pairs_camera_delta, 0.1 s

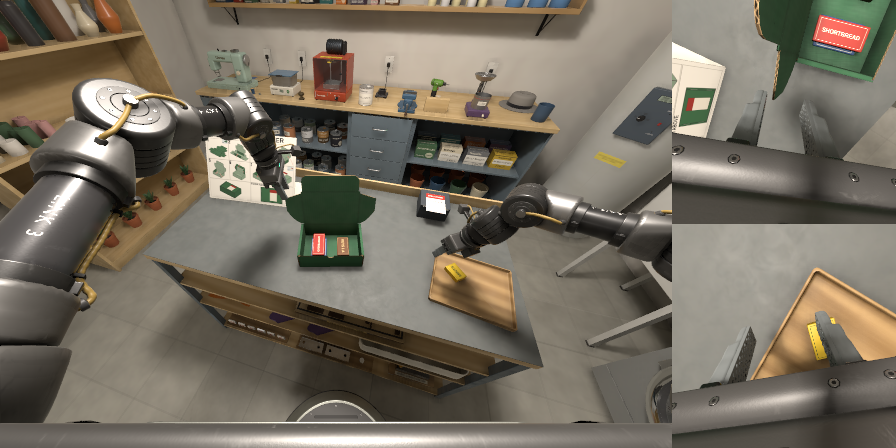R 357 86 726, -11 40 91, 95 -23 21, 64. L -171 -109 744, 17 56 81, 2 82 -57, 36. Base. Head 0 47. Camera 702, 0 -68 -73

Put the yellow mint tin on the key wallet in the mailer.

R: position x=+60 y=+16 z=-9 rotation rx=+0.0 ry=-2.6 rz=-2.7 | L: position x=+0 y=+0 z=+0 | base forward=+0 left=+0 turn_left=+0.0
